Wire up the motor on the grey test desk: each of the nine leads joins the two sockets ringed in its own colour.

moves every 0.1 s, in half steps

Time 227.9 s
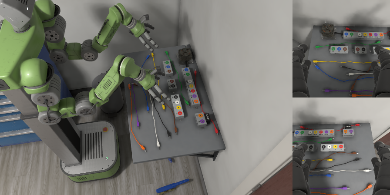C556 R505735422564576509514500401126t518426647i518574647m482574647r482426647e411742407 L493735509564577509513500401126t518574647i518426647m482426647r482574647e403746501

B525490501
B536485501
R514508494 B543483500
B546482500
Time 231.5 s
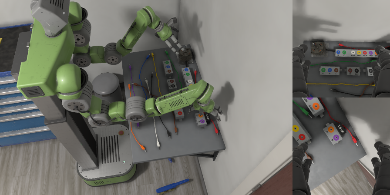C556 R557768405519597516593488465126t518426647i518574647m482574647r482426647e473736394 L527736501564577509514500401126t518574647i518426647m482426647r482574647e437746493

R510540493486466509500
R508542494486468509500
R507542496486468509500
R504542496485466510500
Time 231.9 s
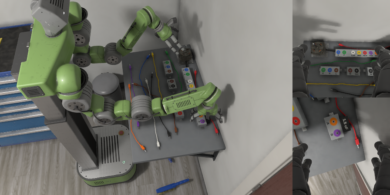C556 R559778404508599509599493490126t518426647i518574647m482574647r482426647e479736396 L527735501564577509514500401126t518574647i518426647m482426647r482574647e437746493

R501544499485466510500
R500544500486470509500
R497546500492480506500
R497544500
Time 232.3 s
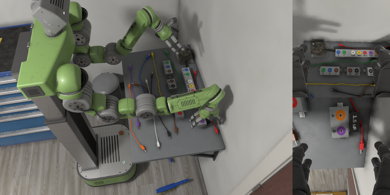C556 R560788403500600500599500512126t518426647i518574647m482574647r482426647e483737398 L527736501564577509514500401126t518574647i518426647m482426647r482574647e437746493

R497526500499498499500
R496508499
hold
hold
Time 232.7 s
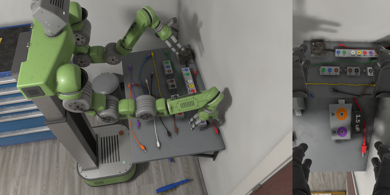C556 R559792403500600500599500513126t518426647i518574647m482574647r482426647e483740398 L527735501564577509514500401126t518574647i518426647m482426647r482574647e437746493

R499496501
hold
R496512502
R494540500
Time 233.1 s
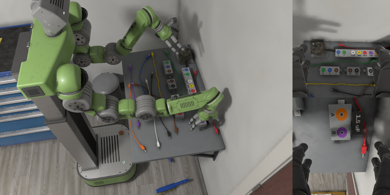C556 R559794403500600500599500513126t518426647i518574647m482574647r482426647e482740398 L527736501564577509514500401126t518574647i518426647m482426647r482574647e437746493

R494554500
R494548500
R496534502
R497524500
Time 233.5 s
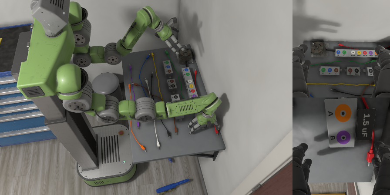C556 R559804403500600500599500513126t518426647i518574647m482574647r482426647e482745398 L527736501564577509514500401126t518574647i518426647m482426647r482574647e437746493

R497514500501498499500
hold
hold
R497500500
hold
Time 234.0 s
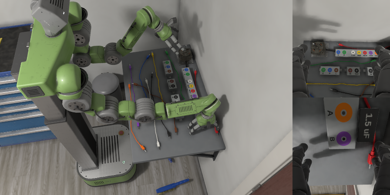C556 R559805403501600500599499514126t518426647i518574647m482574647r482426647e481746398 L527735501564577509514500401126t518574647i518426647m482426647r482574647e437746493

R494500497
R488500492e498514496 Le503498500
R483500484e491518492
R477498475e487516488
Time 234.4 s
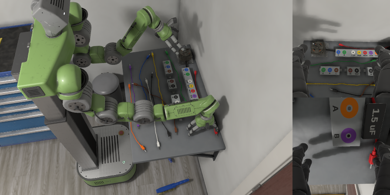C556 R557805401501600500599499514126t518426647i518574647m482576646r482426647e479749397 L527736501564577509514500401126t518574647i518426647m482426647r482574647e437746493

R475498471e484514485
R472500471m500498501e484516488
R474500473e484516488
R474500473
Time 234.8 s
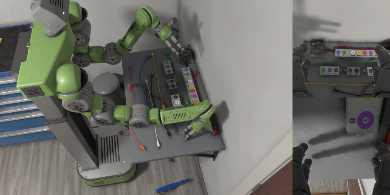C556 R551806394501600500599499514126t518426647i518574647m482574647r482426647e475753394 L527735500564577509514500401126t518574647i518426647m482426647r482574647e436745493

R477498475
R481498482
R488498489
R494498495
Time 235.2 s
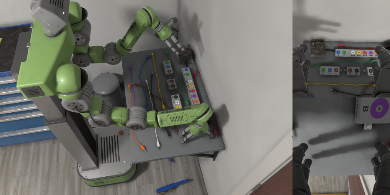C556 R548806391501600500599499514126t518426647i518574647m482573647r482426647e471755392 L527735500564577509514500401126t518574647i518426647m482426647r482574647e436745493

hold
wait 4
R499498501
R500498503
hold
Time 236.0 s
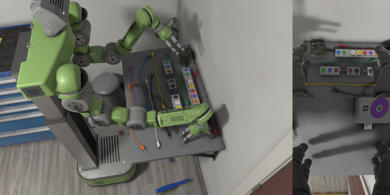C556 R548806391500600500599500514126t518426647i518574647m482573647r482426647e472755392 L527735501564577509514500401126t518574647i518426647m482426647r482574647e436745493

hold
hold
R497482500500502500500
R501468501
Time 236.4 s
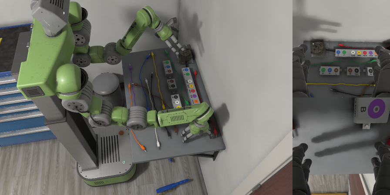C556 R549803391500600500599499513126t518426647i518574647m482573647r482426647e472754392 L527735501564577509514500401126t518574647i518426647m482426647r482574647e436745493

R523472511
R545484523500502503500
R552494527m500501500
R546502521
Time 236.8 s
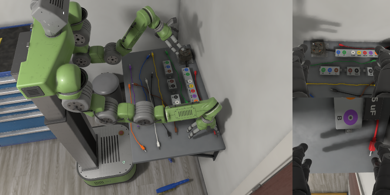C556 R558801395498600500599502512126t518426647i518574647m482574647r482426647e480746394 L527736501564577509514500401126t518574647i518426647m482426647r482574647e436745493

R530514515
R513520507
R502522504
R499518501
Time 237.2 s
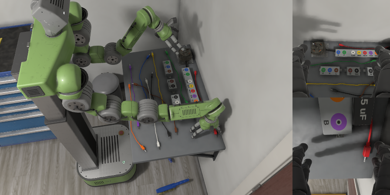C556 R561805397499600500599501512126t518426647i518574647m482575647r482426647e485744395 L527735501564577509514500401126t518574647i518426647m482426647r482574647e436745493

R497512500
R496508499
R493504499
R487500496
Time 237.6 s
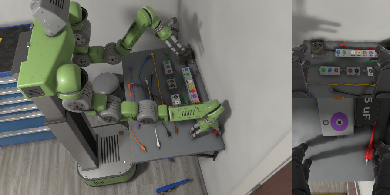C556 R561807397499600500599501512126t518426647i518574647m482575647r482426647e484745395 L527736501564577509514500401126t518574647i518426647m482426647r482574647e436745493

R480498492
R474496489
R473496488
R475498485
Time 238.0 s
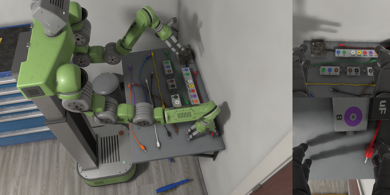C556 R556807394499600500599501512126t518426647i518574647m482575647r482426647e479749394 L527735501564577509514500401126t518574647i518426647m482426647r482574647e436745493

R480500484
R481498482
R480498481
R480498481
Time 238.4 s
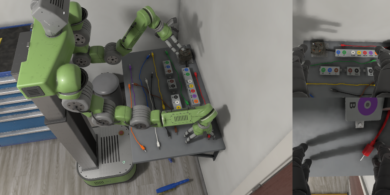C556 R552807390499600500599501512126t518426647i518574647m482575647r482426647e476752392 L527736501564577509514500401126t518574647i518426647m482426647r482574647e436745493

R480498481
R482498481
R485498483
R488500489
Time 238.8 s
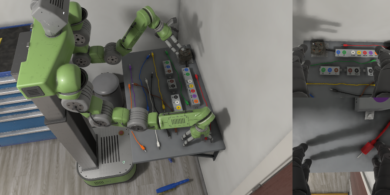C556 R549807386499600500599501512126t518426647i518574647m482575647r482426647e473754390 L527735500564577509514500401126t518574647i518426647m482426647r482574647e436745493

R493500496
hold
R497498500
hold
R497494500 Lt500497500i500503500m500503500r500497500
R497474500e506494503 Lt500492500i500509500m500509500r500491500
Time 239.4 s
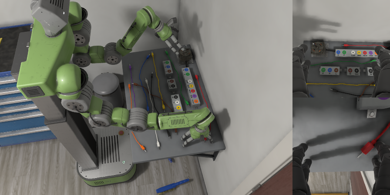C556 R548807386499600500599501512126t518426647i518574646m482575647r482426647e472754390 L527735501564577509514500401126t518573647i518427647m482427647r482573647e436745493

R499450501t500503500i500497500m500497500r500503500e510484501 Lt500488500i500512500m500512500r500488500
R499420504t500508500i500491500m500491500r500508500e513466501 Lt500490500i500511500m500511500r500489500e501500501
R500400508t500512500i500488500m500488500r500512500 Lt500492500i500511500m500511500r500489500
R503394517t500510500i500489500m500490500r500511500 Lt500494500i500511500m500511500r500489500
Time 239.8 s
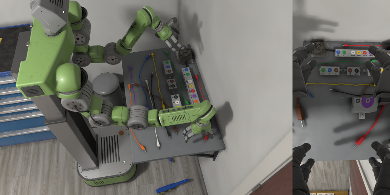C556 R549791387500600500599500512116t518434647i518565647m482566647r482435647e474747390 L527735500564577509514500401103t518560647i518441647m482441647r482559647e436745493

R505396530t500508500i500489500m500490500r500511500 Lt500495500i500511500m500511500r500489500
R510400545t500506500i500489500m500490500r500511500 Lt500494500i500511500m500511500r500489500
R514412558t500505500i500489500m500490500r500511500 Lt500493500i500511500m500511500r500489500
R514434555t500506500i500489500m500490500r500511500 Lt500492500i500511500m500511500r500489500
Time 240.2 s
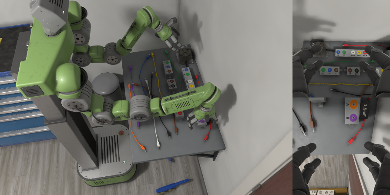C556 R551770396499600500599501512092t518444647i518552647m482553647r482448647e478731394 L527735500564577509514500401082t518552647i518455647m482455647r482545647e436745493

R510458545t500507500i500489500m500490500r500511500 Lt500491500i500512500m500512500r500488500
R504478525t500508500i500488500m500490500r500511500 Lt500491500i500512500m500512500r500488500
Rt500508500i500488500m500490500r500511500 Lt500491500i500512500m500512500r500488500
Rt500508500i500488500m500489500r500512500 Lt500491500i500512500m500512500r500488500
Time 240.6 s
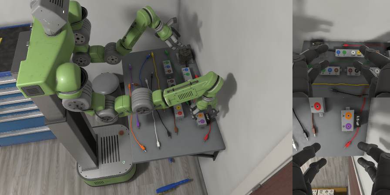C556 R553765402499600500599501512070t518453647i518538647m482542647r482461647e480725397 L527736501564577509514500401057t518541647i518468647m482468647r482531647e436745493

Rt500508500i500488500m500489500r500512500 Lt500488500i500511500m500511500r500489500
Rt500509500i500488500m500488500r500513500 Lt500488500i500506500m500506500r500494500
Rt500511500i500489500m500487500r500512500 Lt500487500i500504500m500504500r500496500
Rt500512499i500494499m500488499r500506499 L499500501t500497499i500506499m500506499r500494499
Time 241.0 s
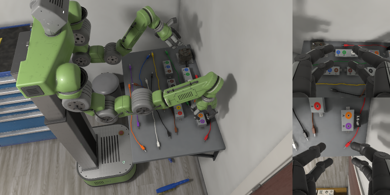C556 R553765402499600500599501512044t518464647i518524647m482528647r482476647e480726397 L527735501564577509514500401032t518526647i518478647m482478647r482522647e436745493

Rt500513499i500496499m500493499r500504499 L500500503t500491497i500516495m500516495r500484495
Rt500506499m500497499r500502499 Lt500496500i500501500m500501500r500500499
Rt500505499i500489497m500490497r500511497 Lt500493499i500505498m500505498r500495498
Rt500501500i500499500m500499500r500501500 Lt500500501i500492502m500492502r500508502
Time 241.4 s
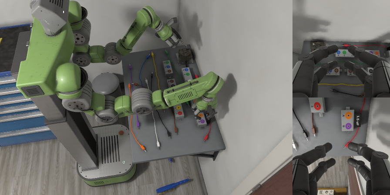C556 R553765402499600500599501512028t518475646i518519646m482519646r482481646e480726397 L528736501564577509514500401018t518519646i518486645m482486645r482515645e437745493

Rt500503501i500501501
Rt500503501
Rt500502500i500498500m500497500r500502500 B497499500
Rt500508497i500487496m500487496r500513496 B488494500
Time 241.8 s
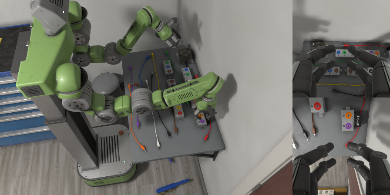C556 R553765402499600500599501512025t518479647i518519646m482519646r482481646e480726397 L528736501564577509514500401024t518520646i518480646m482480646r482520646e436745493

Rt500501500i500501500m500501500r500499500 B474488500
Rr500495501 B461482500
B453478499
L486490489 B448475499
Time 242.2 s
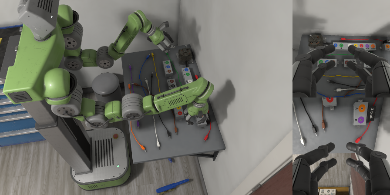C556 R539765393499600500599501512023t518480646i518519646m482519646r482481646e465726388 L514736492564577509514500401024t518520646i518480646m482480646r482520646e422745484

B446475500
B450477500
B458480500
B468485500
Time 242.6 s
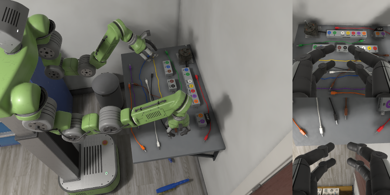C556 R518764378499600501599501512024t518480647i518520646m482520646r482480646e446726375 L492735477564576509514500401024t518520646i518480646m482480646r482520646e403745470

B481491500
hold
hold
hold
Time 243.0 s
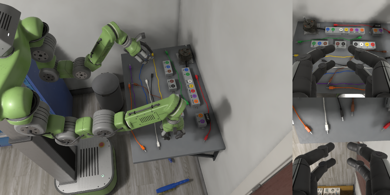C556 R514765376499600501599501512024t518480647i518520646m482520646r482480646e441726372 L489735475564576509514500401024t518520646i518480646m482480646r482520646e398745468

hold
hold
hold
hold
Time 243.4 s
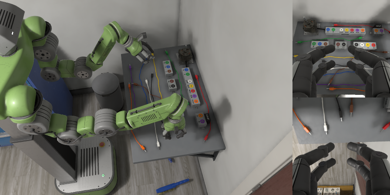C556 R514765376499600500599501512024t518480647i518520646m482520646r482480646e441726372 L489735475564577509514500401024t518520646i518480646m482480646r482520646e398745468

hold
hold
hold
R497500500 L497500500
